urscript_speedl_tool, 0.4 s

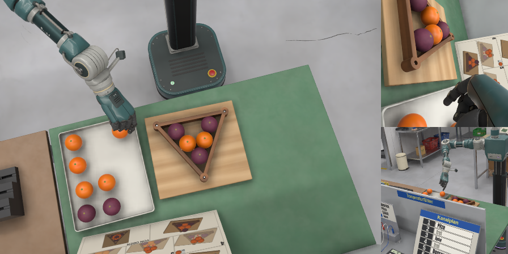R -212 999 267, -23 92 -33, 81 -1 -59, 39, tips 15 9 124, 15 84 126, 7 43 74, -9 40 66, -21 39 59. Base. Camera 1100, 0 97 25, 100 0 0

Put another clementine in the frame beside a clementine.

speedl(in_tool([0.003, -0.021, 0.038, 0.00, 0.00, 0.00]), a=5)
rq_move(150)
set_thumb([0.000, 0.000, 0.000])
set_index([0.000, 0.000, 0.000])
set_middle([0.000, 0.000, 0.000])
set_ring([0.000, 0.000, 0.000])
set_little([0.000, 0.000, 0.000])
set_base([0.000, 0.000, 0.000])
